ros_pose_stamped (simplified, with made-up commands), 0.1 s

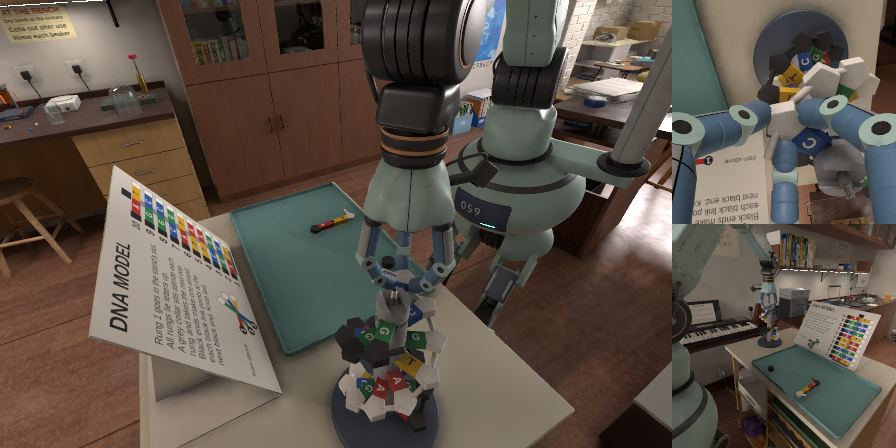R 523 127 236, 4 4 -100, 79 61 5, 19, tips 0 -17 146, 16 9 146, -14 9 146. Base. Camera 754 290 520, -51 -62 -60, -75 66 -5
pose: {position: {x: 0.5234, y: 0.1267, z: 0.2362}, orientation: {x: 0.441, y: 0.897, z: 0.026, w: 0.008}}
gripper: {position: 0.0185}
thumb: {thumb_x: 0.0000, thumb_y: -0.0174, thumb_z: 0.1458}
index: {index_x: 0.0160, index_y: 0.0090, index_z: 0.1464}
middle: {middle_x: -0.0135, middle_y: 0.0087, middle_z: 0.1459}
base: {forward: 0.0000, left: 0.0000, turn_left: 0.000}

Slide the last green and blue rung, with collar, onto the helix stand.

pose: {position: {x: 0.5234, y: 0.1267, z: 0.2323}, orientation: {x: 0.442, y: 0.897, z: 0.027, w: 0.008}}
gripper: {position: 0.0035}
thumb: {thumb_x: 0.0010, thumb_y: -0.0065, thumb_z: 0.1408}
index: {index_x: -0.0020, index_y: -0.0019, index_z: 0.1356}
middle: {middle_x: -0.0016, middle_y: 0.0034, middle_z: 0.1399}
base: {forward: 0.0001, left: 0.0000, turn_left: 0.000}
